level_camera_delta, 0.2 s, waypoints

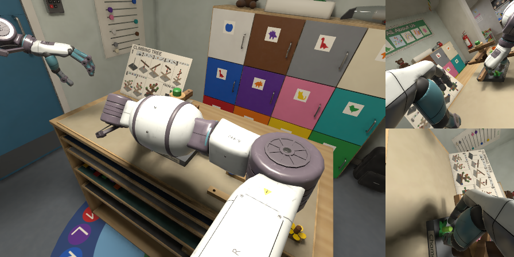R -130 502 621, 49 86 16, -23 -4 97, 14, tips 21 34 153, 23 81 155, 9 55 88. L -439 329 761, 40 91 14, -86 42 -30, 74, tips 22 -11 153, 34 -105 155, 9 -105 155. Base. Camera 572, 4 59 80, 100 -7 0

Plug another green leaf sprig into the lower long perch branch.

R487475494500500500501t500500500i500500500m499500503 L500500500t500500500i500500500m500500500 B500500500
